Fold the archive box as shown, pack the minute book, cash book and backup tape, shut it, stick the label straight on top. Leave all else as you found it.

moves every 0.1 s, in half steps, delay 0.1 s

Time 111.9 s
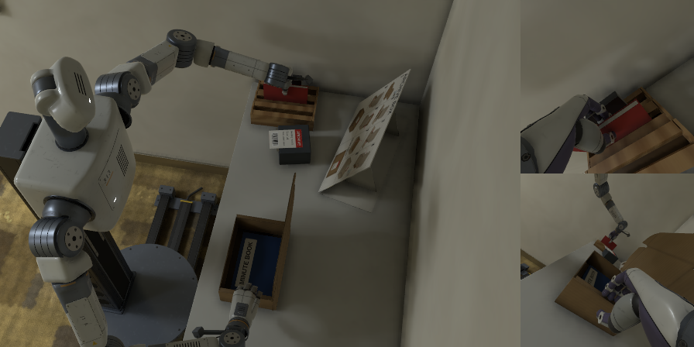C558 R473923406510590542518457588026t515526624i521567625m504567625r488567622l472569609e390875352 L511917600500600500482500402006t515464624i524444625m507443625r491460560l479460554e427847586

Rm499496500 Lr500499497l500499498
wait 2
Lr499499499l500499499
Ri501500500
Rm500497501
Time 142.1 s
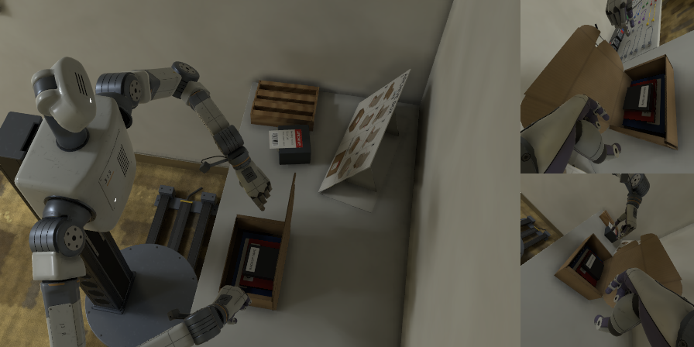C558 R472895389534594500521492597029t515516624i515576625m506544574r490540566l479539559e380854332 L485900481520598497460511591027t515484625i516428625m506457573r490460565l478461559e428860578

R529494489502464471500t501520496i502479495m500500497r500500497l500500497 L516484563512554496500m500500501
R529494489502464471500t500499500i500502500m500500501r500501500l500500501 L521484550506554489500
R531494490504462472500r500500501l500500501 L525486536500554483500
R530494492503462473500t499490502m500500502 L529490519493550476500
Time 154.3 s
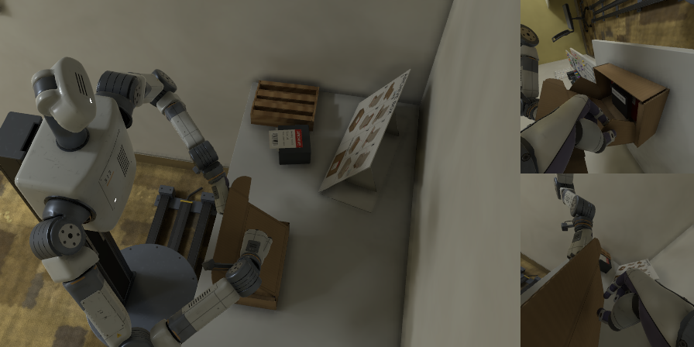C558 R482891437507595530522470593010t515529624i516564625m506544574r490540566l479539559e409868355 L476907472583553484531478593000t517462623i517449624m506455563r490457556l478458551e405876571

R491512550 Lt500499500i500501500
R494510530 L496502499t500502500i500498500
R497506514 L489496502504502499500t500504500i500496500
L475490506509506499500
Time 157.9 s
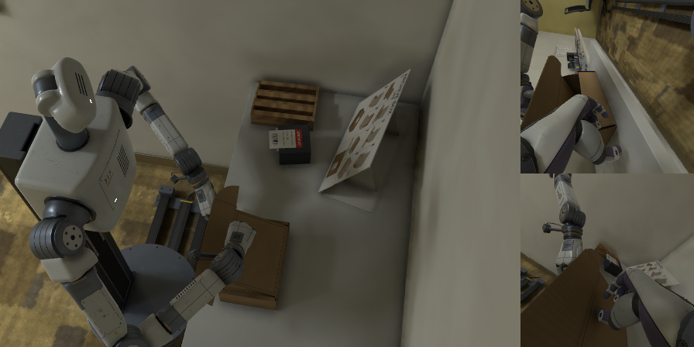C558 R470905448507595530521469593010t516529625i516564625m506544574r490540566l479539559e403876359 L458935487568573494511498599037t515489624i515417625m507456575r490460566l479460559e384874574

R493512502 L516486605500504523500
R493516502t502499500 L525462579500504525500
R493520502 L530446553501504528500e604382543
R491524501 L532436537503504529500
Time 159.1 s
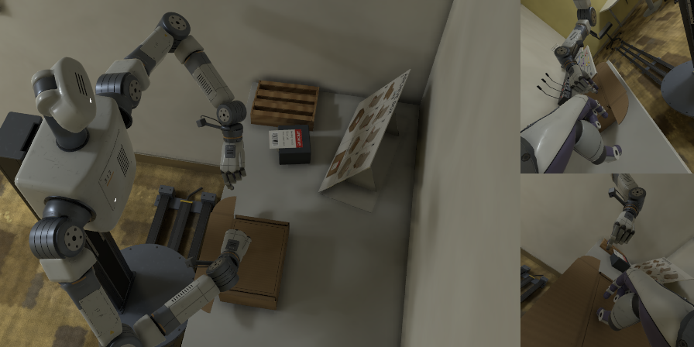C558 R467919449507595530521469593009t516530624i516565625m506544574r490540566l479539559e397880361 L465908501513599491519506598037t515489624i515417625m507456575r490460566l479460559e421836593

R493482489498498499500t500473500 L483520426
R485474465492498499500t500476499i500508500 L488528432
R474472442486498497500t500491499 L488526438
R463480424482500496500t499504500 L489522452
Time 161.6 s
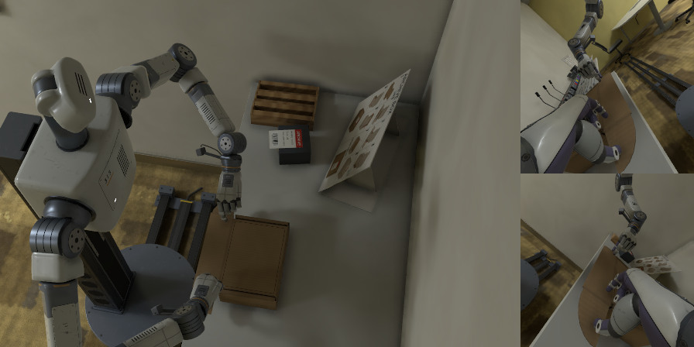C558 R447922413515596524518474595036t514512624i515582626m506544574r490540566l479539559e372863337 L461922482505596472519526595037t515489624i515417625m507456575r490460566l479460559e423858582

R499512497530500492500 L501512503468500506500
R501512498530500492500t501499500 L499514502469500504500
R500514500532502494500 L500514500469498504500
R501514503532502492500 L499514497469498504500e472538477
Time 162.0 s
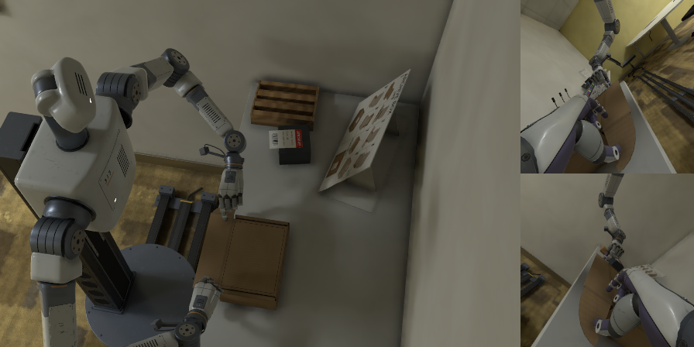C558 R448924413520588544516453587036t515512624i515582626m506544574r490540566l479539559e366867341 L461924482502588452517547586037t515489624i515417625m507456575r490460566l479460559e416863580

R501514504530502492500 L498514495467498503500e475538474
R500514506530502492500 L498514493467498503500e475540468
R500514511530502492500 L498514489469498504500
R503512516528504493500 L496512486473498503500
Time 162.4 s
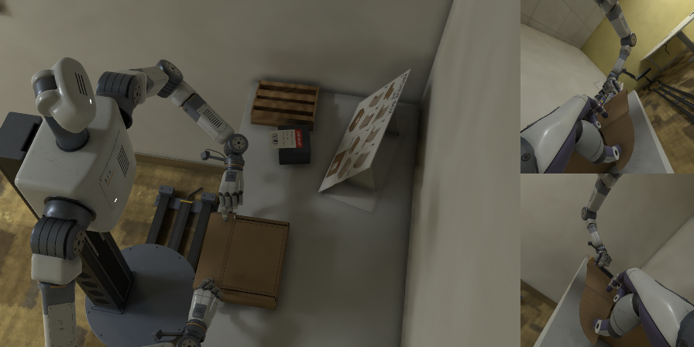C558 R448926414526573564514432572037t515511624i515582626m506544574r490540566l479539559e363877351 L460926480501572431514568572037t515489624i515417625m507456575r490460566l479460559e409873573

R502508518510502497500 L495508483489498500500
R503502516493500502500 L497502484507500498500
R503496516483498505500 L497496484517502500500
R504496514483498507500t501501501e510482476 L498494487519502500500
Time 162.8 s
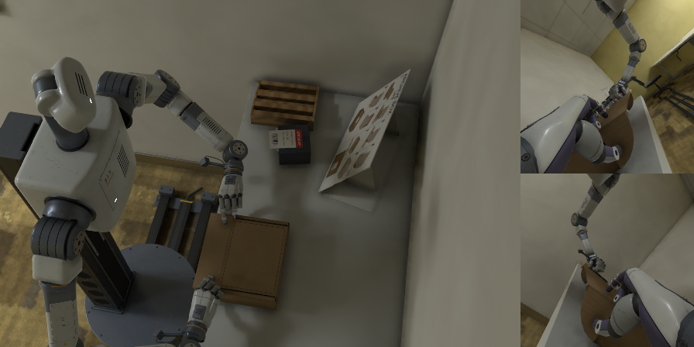C558 R448927417528568567513428568037t515510624i515582626m506544574r490540566l479539559e363879354 L460927477501568427513572568037t515489624i515417625m507456575r490460566l479460559e408875571

R503496510488500504500 L499496491513500498500
R503498503496500501500 Lt500498499
Rt499501500i500498500 L500500500500500500500t500497499
R500500500t500507499i501492499m500500499r500500499l500500499 L500500500
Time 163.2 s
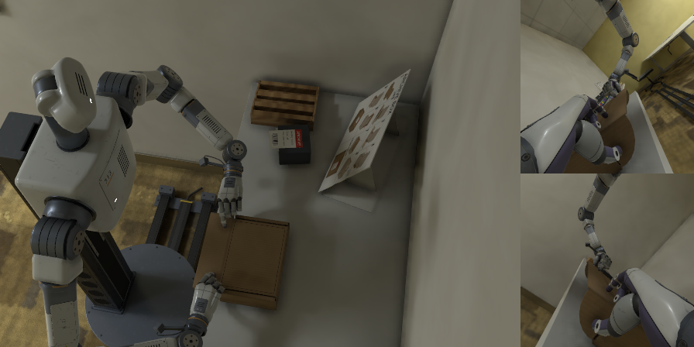C558 R449927419526575562515434574038t516509625i515582626m506544574r490540566l479539559e365876350 L460927476501575434514566574039t515490624i515417625m507456575r490460566l479460559e410873573

Rm500500497r500500497l500500498 Lt501497500
Rt500507499l500500497
R500502500497498501500t499507500i500492500m500500497r500500497 L501504498498502499500
R503504499496496501500t500506500m500500497r500501497l501501498 L503506499498504499500t501497500
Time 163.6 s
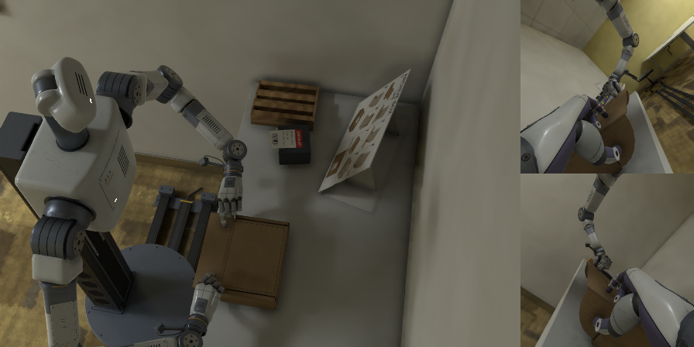C558 R449927419526574562514434574032t516514624i515578625m506544571r490540563l478539557e365876350 L460927476501575433514566574038t515489624i515417625m507456575r490460566l479460559e410874572

R504508499497494501500m500500497l501501498 L504508499498506499500
R505510498497492501500t500503500i500494500m500500497r500501498l500501498 L504508499500508500500
R505512498497490501500t500501500i500495500 L505510498500510500500t501497500
R505514498497492501500t501500500i500496500m500500501 L505510498502510501500t501498501i500501500
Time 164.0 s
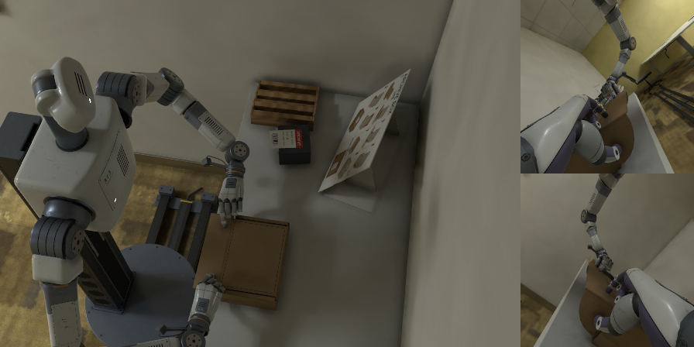C558 R449927419523575562511435575029t515516625i515578626m506544568r490541560l479541555e367877350 L460928476498574433517567573036t516488624i515417625m507456575r490460566l479460559e412874571

R504512499t501499500r500500501l501499501 Li500502500
Ri500496500m500500502r500500502l501499502
R504510501497500501500t500499500m500500502r500500503
Rm500500502l500500502 Li501504501
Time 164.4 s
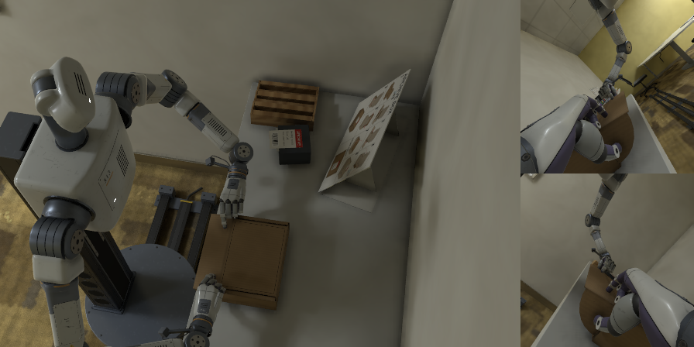C558 R449928418520576562508435576031t516516625i514580626m506544569r490541561l479540556e369877351 L460929476495574433520566572036t516487624i515416625m507456575r490460566l479460559e414875569

R504510501499500502500t499499500m500500502r500500502 L503506499499500502500t501500500
R506512502506496500500t499496500i500502500m500500504r500499503l500499503 L503508497492504504500i501505501
R506514502513492498500i501503500 L504512495486510504500t500501500
Rt500497500 L504510495489508502500t499498500i500503500
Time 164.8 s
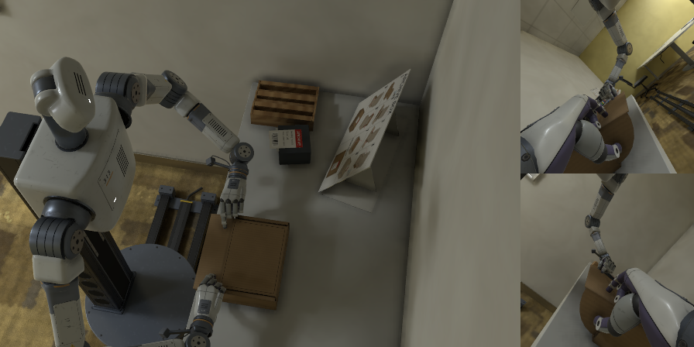C558 R449928418519574564507434574033t515514625i514581626m506544572r490541564l479540558e370878351 L460929476494572431521568570036t517487625i515416626m507456575r490460566l479460559e415876568

Ri501500500r500500501 Lt498493500i500505500m500500499r500500499l500500499
R503504503 Lt498492499i500506499m500500497r500500497l500500498
Ri500498500 Ll500500497
R503500499500500500500i500497500 L502500501500500500500t500496500i501506500m500500497r500500497
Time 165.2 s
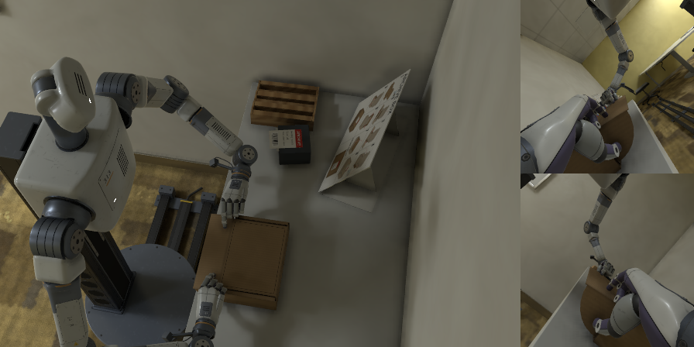C558 R450929419518571568505430572038t515511625i515585625m506544573r490540566l479539560e372879353 L461929475491568427522572565032t515483624i515417625m507456572r490460564l479460558e416878566

Rm500500502 Li501507500m500500497r500500497l500500498
R502502501i500497500 Lt501495500i501509500r500499498
Ri500496500 Li500509499r500499498
Lt500495499i500509499m500500499l500499499
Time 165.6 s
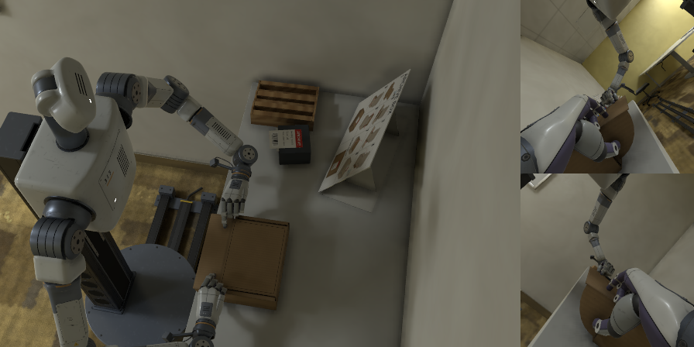C558 R450929418519571568505430571038t515511625i515584625m506543574r490540566l479539560e372879353 L461929475491568427522573565030t516482625i515418625m507456569r490460561l478460555e415878566

L502504501
R501504503i500495500 L502510501502500501500i500507500m500500498r499499498l500499498
R502508505 L503514499t500499500i500505500
R502510505508494501500i500495500 L503514499494504504500t500501500i500504500m500500499r500499500l501500500
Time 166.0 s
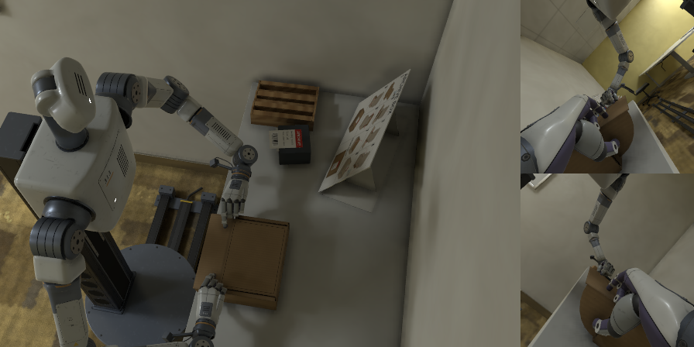C558 R450929419519571568505430571038t515511625i515584625m506543574r490540566l479539560e372879353 L461929475490568427523573565027t516479624i515419625m507456567r490459560l478459554e416878565

R505512504515490499500i500495500m500500501 L505516498485510505500t500502500i500504500m500500502r500500501l501501501
R507514505520488498500 L506518494481512506500t500503500r500501502l501501502
R507514505515490499500t499500500i500498500 L506514494486512504500t500501500i501503500
R506510506502494501500i500499500 L506510496503506499500t500499500i500501500m500501500r500500499l500499500
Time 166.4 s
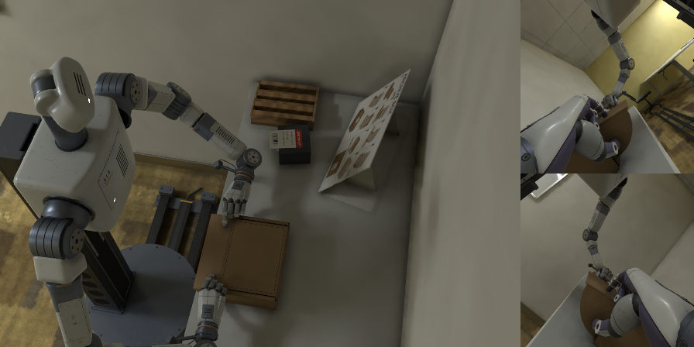C558 R450929419516564575500424565038t516510624i515582625m506544573r490540566l479539560e375881357 L461930475484560422524579556030t516481624i514416625m507456567r490459560l479460555e418881560

R504506506484498503500 L505508498518502496500t500499500i500499500m500501499l500499499
R505504504477500505500i501500500 L504504499527498495500t500502500i500497500
R504502501478500503500t499501499i501500500m500500503 L504502501527498495500t500504500i500496500
R503502503485500501500 L504502499518500496500
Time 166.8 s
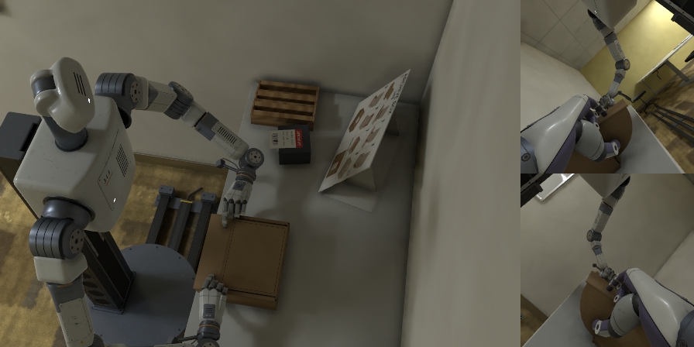C558 R450929418513571570499430571039t514510624i515584625m506543573r490540566l479539560e376879354 L461930475485568429528572563033t516482624i514411625m507456566r490459560l478459554e419878563

Rt501499500 L503502499
R501504503497498501500i500498500 L501502498i500503500
R501504503497498501500m499500502 L500502500502500501500i500503501
Li500504501
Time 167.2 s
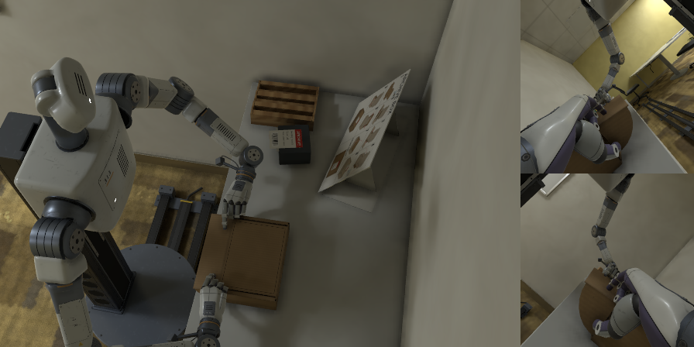C558 R450929418513574566499433574040t515509624i515585625m506543575r490540566l479539560e376879353 L462930475486572432529568567037t516485624i514409625m507456566r490459559l478459554e420877564

R501504503497500501500 L502504501503500499500
R503506503496498501500t500501500m500500501 L503506499504502499500
R504510501493496502500 L503506499507504498500t499497500i501506501m500500508r500501506l501502505
R504510501493496502500m500501500 L504508499507504498500t499494500i501509501m500500506r500501504l501501504
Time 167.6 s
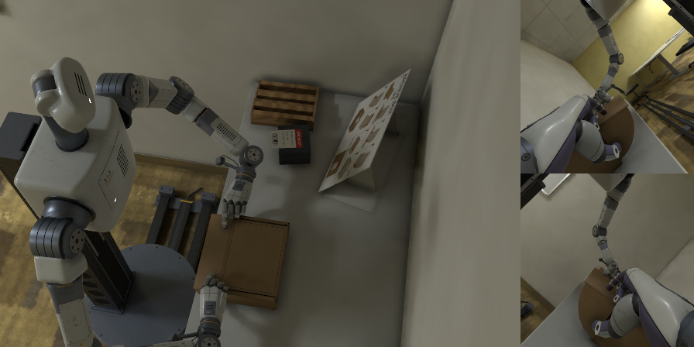C558 R451929418512575565499434575040t515508624i515585625m505543575r490540566l479539560e376878353 L462930475485573433530568567038t516486624i514409625m507456566r490459559l478459554e420877564

R504512501493496502500i499497501 L504510499507502498500m500500502r500500502l500500501
Rm501500500 Lt500497500i501510501r500499498
Ri500496501m501500501 Lm500500499l500500498
L503512499i501509501m500500499r500500498
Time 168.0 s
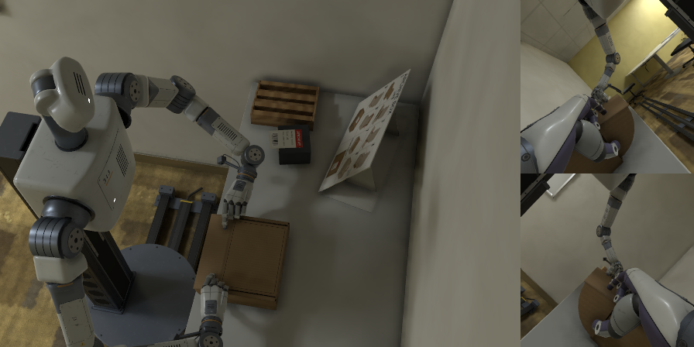C558 R451929418510577563497437577041t515509624i514586625m506544574r490540566l479539560e378878352 L462930476485575436532565569034t515482624i514409625m507456570r490459563l478460557e421876564

Ri501495501 Lm500500499l500500498
Rt500501500i501497500m499500500 L503512499502500501500i501511501m500500499
R502512505506502500500t500508500i501492500m500500498r500500499l500500499 L501512496494500504500e503506492
R502514507515502499500m500500497r500500497l500501498 L499514496485498505500l501500500e499512485
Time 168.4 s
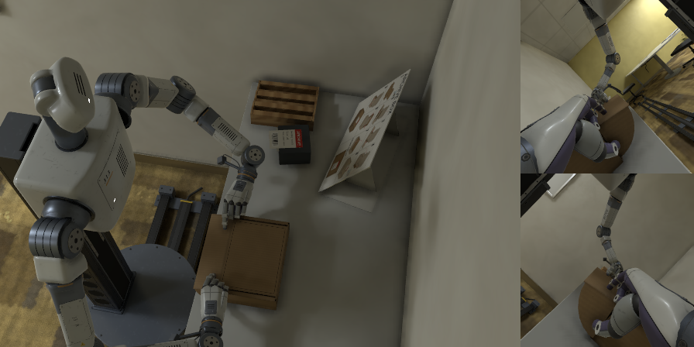C558 R451929418510576564497436577041t515509624i515587626m506544575r490540566l479539560e378878352 L462930476485575435532566568034t516482624i514408625m507456568r490459561l478460555e422877564

R502514507519504500500m500500497 L499514496481498506500i501510500
R501512509521504501500m500500497r500500497l501500498 L498514493480498508500m500500501
R502512513523502500500r500501498l500500498 L497514490478498509500t501496500i501507500l500500501
R500512517520502498500t500504500i500496500l500500499 L495514490480498508500t501496500i500504500
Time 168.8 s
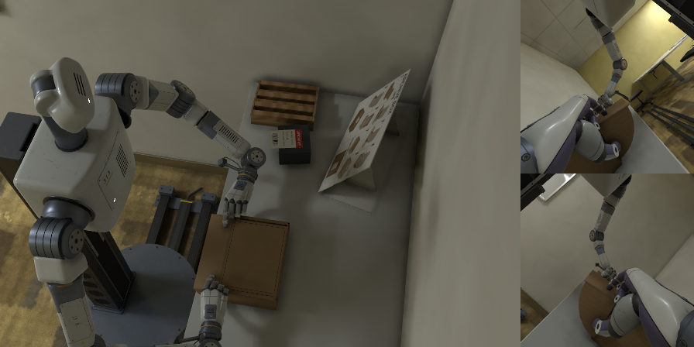C558 R451929417513569572498428569038t515511624i515584626m506544571r490540563l479540557e377880355 L462930475483565426528575560035t515484624i515412625m507456568r490459561l479460555e421879561

R500508517504500499500t500503500i500501500m500500501r500500501l500500501e502504507 L497508490497498503500t500497500i499500500l501500500
R501504515490500503500t500504500e500492489 L497504490516498497500t500497500i500499500m500500499l500500499
R500502511482500502500l500500501 L498500493524498493500
R500498506480500502500 L498498495524498493500m500500501
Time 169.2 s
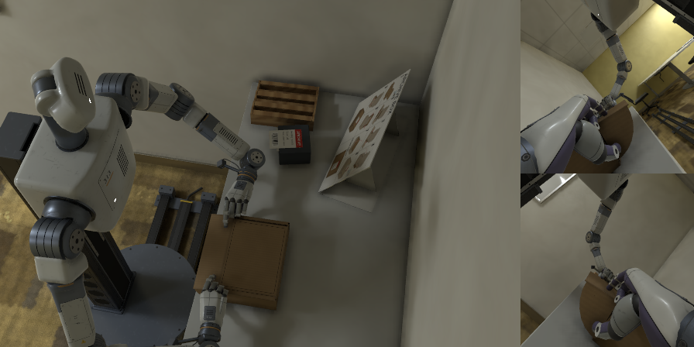C558 R451930418513567573499427568043t514507624i515585625m506544571r490540563l479539557e377880355 L462931476483564425526576559037t515486624i515411625m507456567r490459561l479460555e420880561

Rt500506501i500495500m500500503r500500503l500500502 L499498497516500497500
R501500503496498501500t500508500i500490500m500500501r500500501l501500500
Rm500500499r500501498l501500498 L501502498503502499500i500503501
R501502503497500501500t500505500i501491500m500500497r500500497 Li500504501
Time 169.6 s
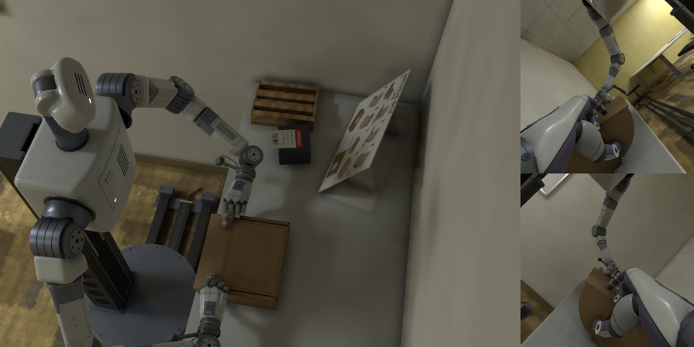C558 R451929418513574566499433574039t515511624i515586625m506544573r490540565l479539559e376878353 L462930476486572432528569567037t516485624i515409625m507456568r490459561l478460554e420877565

R500502500i501493500m500500497r500500497l500500498 Lt500498500i500505501
Rt500502500m500500497r499500497l500500498 L501502498503500499500t500499500i501503500m500501506r500501505l501501505
R501508498496498501500t500499500i500496500m500500497 L503506499504502499500t500494499i501507500m500501505r500500504l501501504
R503510499494496500500i500498500r500501499l500501499 L503508499507502498500m500500502r500500501l500500502
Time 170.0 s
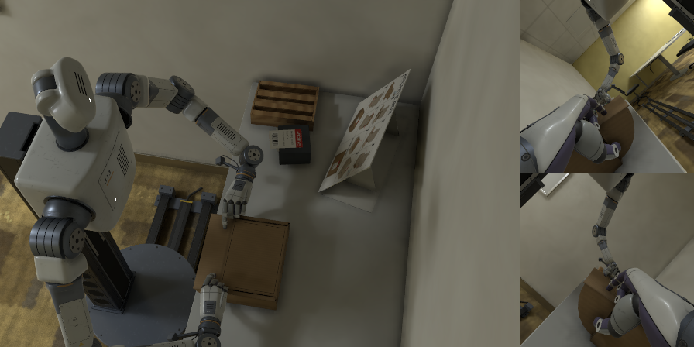C558 R451929419512574566499434575035t515514624i515584625m506544568r490541560l479540555e376878352 L462930475486573433530568567036t516485624i514410625m507457571r490460563l479461557e421877565

R503512499493494502500t499498500i500498500m500500501 L503510497507504498500t500495500i501508501m500499499r500499498l500499498
R504512499493496502500t500498500i500498500r500500501l500500501 L505512498507504498500m500500498r500500497
Rm500500503r500500502l500499502 Lt500498500m500500497r500500497l501499498
Rt501498500m500500506l500500502 L503512499t499500500i501507500m500500497r500500497l500499498
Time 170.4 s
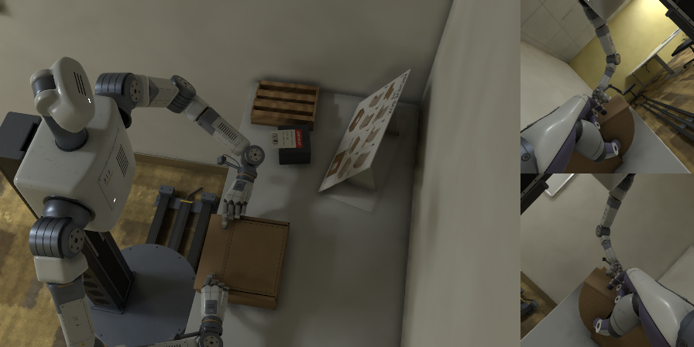C558 R451929418510576564497436577039t514512624i515587625m506544568r490541560l478540555e378878352 L462930476485575435532566568033t516481624i515409625m507456570r490459562l479460556e422876564

Rr500500502l500500502 Lt499502500i501506500r500499498
Ri501495501r500500502 Lt499503500i501505500m499500500
R501510503500500500500t500501500i501496501m500500502r500499504l501499503 L501510498502500501500t499501500i501508501m500500502r500500501l500501501
R501510504506500500500t500506500i501491501m500500501r500499502l501499502 L499510496495498502500t500496500i501510501
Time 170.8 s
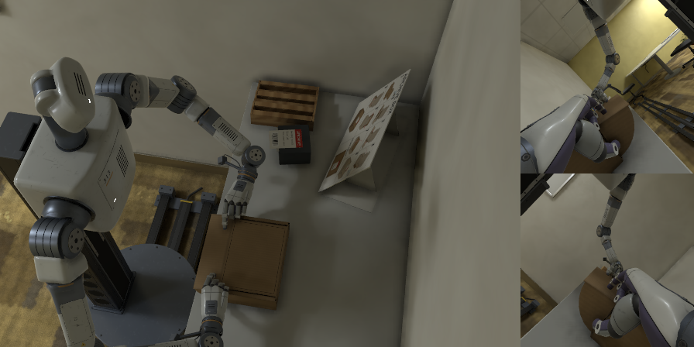C558 R451929418510577563497436577041t515510624i515588625m506544573r490541563l478540557e378878352 L462930476485575435532566568035t516482624i515408625m506456567r490459560l478459554e422876564

R500510506515502501500t500508500i501490500m500500499r500500499l501500499 L498512495485498505500m500500501l501500500
R500512506519504500500t500506500m500500498 L498512495480498508500i500509501
R500512506522504499500m500500498r500500497 L496512492478498509500
R499512508522502499500i500494500m500500498r500501498l500501498 L496512488478498509500i500506501
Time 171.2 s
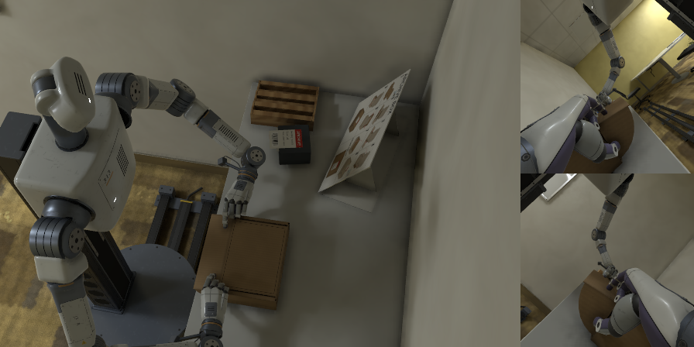C558 R451929418512570570498430571036t515513624i515585625m506544571r490540564l479539557e378880355 L462930476483568429529572562034t515483624i515410625m506456568r490459561l479460555e421878562

R500512511517502500500t501503500i500496500m500500499l500500499 L495512485483498507500t501496500i500504500
R500508511504502501500t500501500i500499500m500500501r500500501l500500501 L494506487497498501500t500497500i500501500
R499502508489500502500t500501500i500502500 L496502488512500496500t500497500i500499500e500488517
R500500506480500502500t500501500 L497500490521500495500
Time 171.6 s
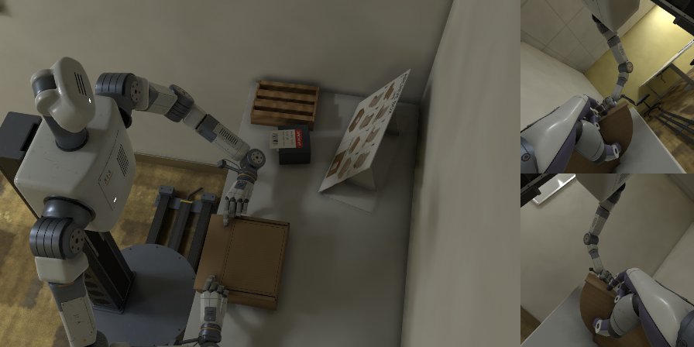C558 R451930418514564575499424565037t515512624i516584625m506544570r490541562l479540556e377882357 L462931476483561423526578557037t515486624i515411625m506456568r490459561l479460555e419881559

R501498504478500501500 L498498495524498493500
R499500502485500501500 L499500496517500495500t500499500i500506500m500500507r500501505l500501504
Lt500496500i500511501m500500505r500500503l500501503
R502504501497498501500 Lm500500502r500500501l500500501
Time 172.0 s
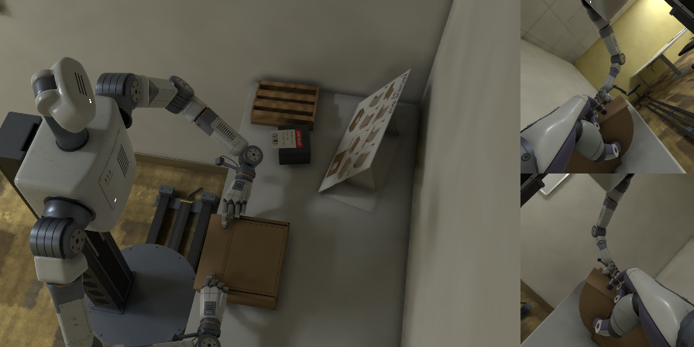C558 R451929418513574566499433574039t515512624i515587625m506544571r490541563l479540557e376879353 L462930476486572432529569567037t515484624i515409625m506456568r490460562l479460556e420877565

Ri501498500 L501506496504502501500m500499500r500499498l500500498
Ri501497500 Li501509500m500500499r500500497
Lm500500499l500500498
R502504501496498501500e506494494 L503508499504500499500m500500499r499500498
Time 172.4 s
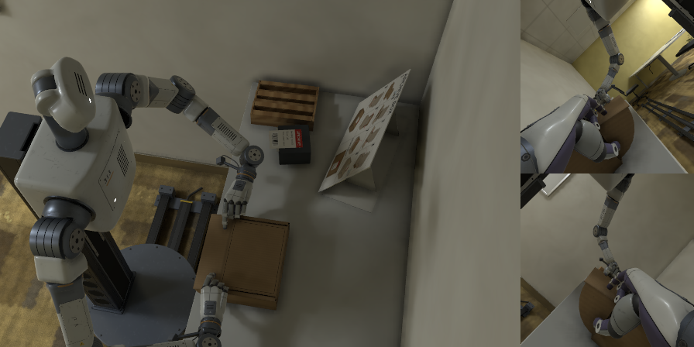C558 R451929418512574566499434575038t515512624i516587625m506544571r490541563l479540557e376879353 L462930475485573433529568567035t515483624i515410626m506456569r490459562l479460556e421877564

R502506501494496500500i500496501e511492493 L503510499507502498500i501507500m500500498
R503508499493496502500 L503510499508502496500r500499498l500499499
R503508499493496502500 L503512499507502498500t499499500i500507501m500500498
Ri501494500 Lt499501500i500506501m500500499
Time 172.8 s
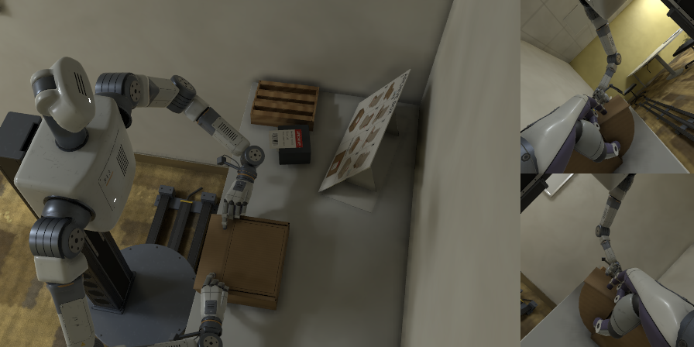C558 R451929418510576564497436577039t515512624i515589625m506544571r490541563l479540557e378877352 L462930475485574435531566568035t516482624i515409625m506456567r490459560l478460554e422876564

L503510499t499502500i501505501m500500501r500500501
Ri501492500 Lt500502500i500505501m500500502r500500502l501501501
Ri501492501 Lt500508500i500509501m500500506r500500504l500501503
Ri501492501 Li500511500m500499505r500500504l500501503
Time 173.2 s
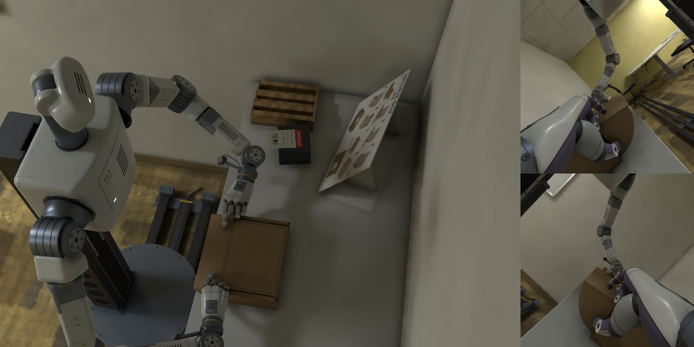C558 R451929418510577563497437577038t515512624i516588625m506544571r490541563l479540557e379877352 L462930476484575435531566568037t515484624i515407625m506456567r490459561l479460555e422876564

R499508502496504501500i501491501 L499506496510496497500i500512500m500499506l500500503
R499508504494510500500 L496502494519488494500i501513500m499498506r500500502
R497506508491514501500 L492498493525482494500i501514500m499499506l500500502
R497506508491514501500i500492500 L492496493526480492500i501514500m499499506r500501501
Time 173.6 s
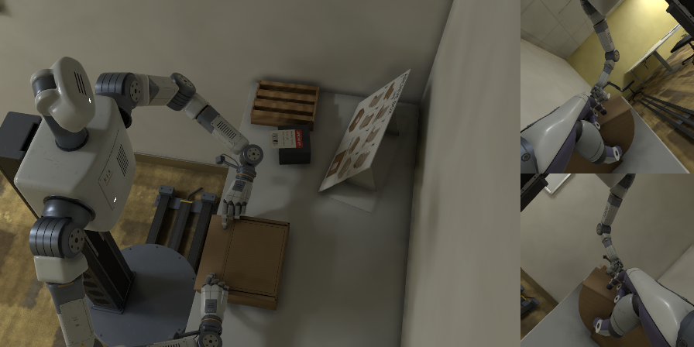C558 R451929418512578562499438578038t515512624i516586625m506544571r490541563l479540557e377877351 L462930476488578439530561573042t515491624i515410625m506456571r490459564l478460558e421874567

R500508506497510501500 L495498496521484495500m500501504r500501501
R502512505506502500500 Li500511501m500501500l501501501
R505514504513498500500i500495500 Lm501501498
R505516504515496499500i500496500
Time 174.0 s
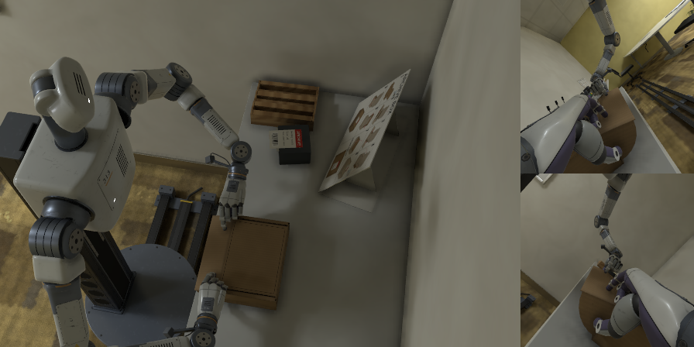C558 R450929419516577561504438578037t515512624i516583625m506544571r490541563l479540557e374877351 L461928475497585448525551582040t515491624i515416625m506456577r490460566l478461560e419870573

R504516506515496499500 Li501509500
R504518506515496499500i500497500 Lm500500499
R504514506506498500500t500503501i500498500 L504512499504498499500
R504508508490502503500t500504501 Li501508500
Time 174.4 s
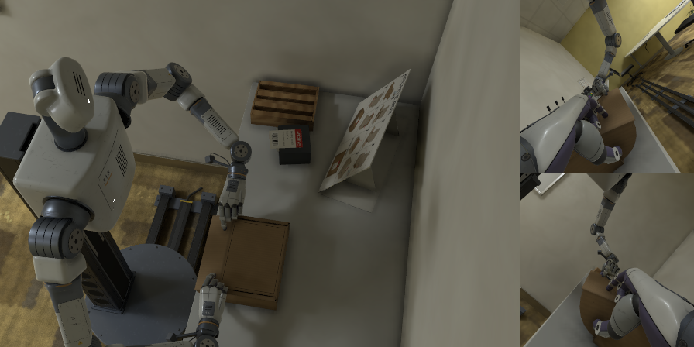C558 R450930419515569570500429570040t515509624i516583625m506545569r490541563l479540557e375880355 L461928475497585448525551582039t515491624i515417626m506456575r490460566l479461560e419870573

R502502507477506505500t500505501i500499500 L504510501
R500498506473508505500t500505500m500499502
R501496504473508505500t500505500m500499502e493472466
R499496502473506505500t500504500i499498501m500500501 L502510501504498499500i500507500
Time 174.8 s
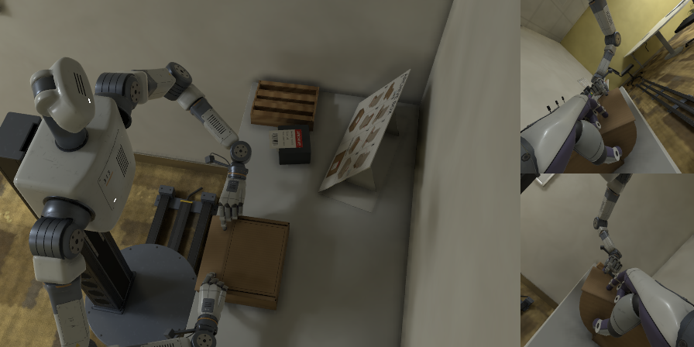C558 R450929419516578560504439579038t515511625i516584625m506544571r490541563l479540557e373877351 L461928475497585448524551582039t515491624i515417626m506456574r490460566l479461560e419870573

R499498502480506503500m500501500 L502508501
R501500503t500500499i500498500
Rt500498500 L502506501
R502502501i500499500
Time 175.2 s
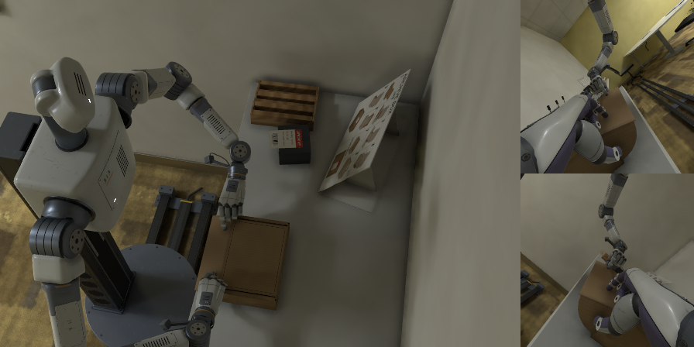C558 R450928419516586549508449586034t515515625i515585626m506544571r490541563l479540557e373873346 L461928475497586448524551583039t515491624i515417626m506456574r490460566l479461560e419870573

Rt500498500i500499500 L502506501502500501500i501506499
hold
R502504501
R502506501i500499500 L504508501504498499500
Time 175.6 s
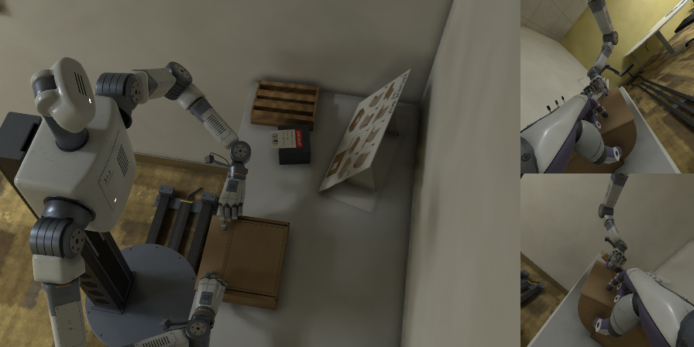C558 R450928419516586549509450586037t515513624i516585625m506544571r490541563l479540557e373873346 L461928475497586448524551583039t515491624i515417625m506456574r490460566l479461560e419870573

R504508501497500501500i500499500 L504510501
R504508501496500501500i500499500 L504512501i500505501
R504510501 L504514501504500499500
R504512501
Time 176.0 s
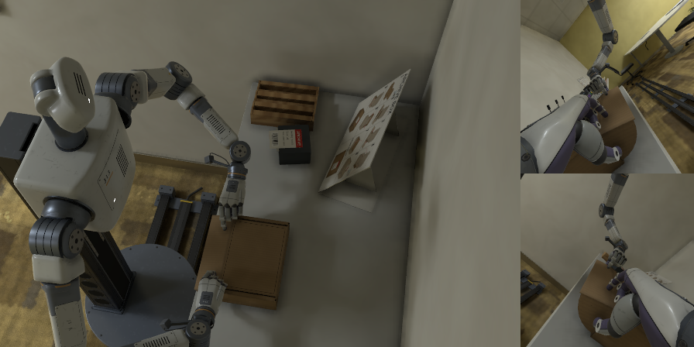C558 R450928419516586548508450586037t515512624i516586625m506544571r490541563l479540557e373873346 L461928475498586449524550583040t515491624i516416625m506456574r490460566l479461560e419870573

L503514499
L503514499
L503514499506498500500i500507500
Ri500498501
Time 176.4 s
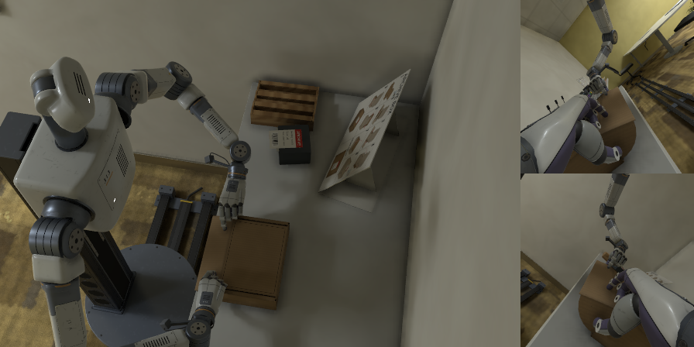C558 R450928419516586548508450586038t515512624i516586625m506544571r490541563l479540557e373873346 L461928475498586449524550583040t515491624i515415625m506456574r490460566l479461560e419870573

hold
Ri500497501
L500514500507498498500
L496512501510496495500
